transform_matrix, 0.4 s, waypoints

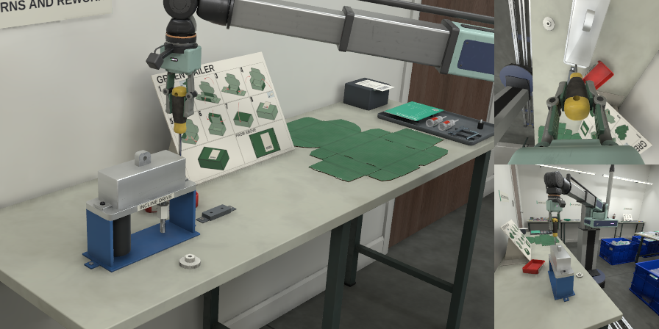R 619 -631 1072, 0 0 -100, 27 -96 0, 31. Camera 1678 520 1581, -69 -62 -38, -68 73 5
matrix: 0.963 0.269 0.002 0.619 0.269 -0.963 0.001 -0.631 0.002 0.000 -1.000 1.072; gripper: 0.031

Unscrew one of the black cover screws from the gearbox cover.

matrix: 0.185 0.983 0.002 0.620 0.983 -0.185 0.000 -0.629 0.001 0.002 -1.000 1.069; gripper: 0.027
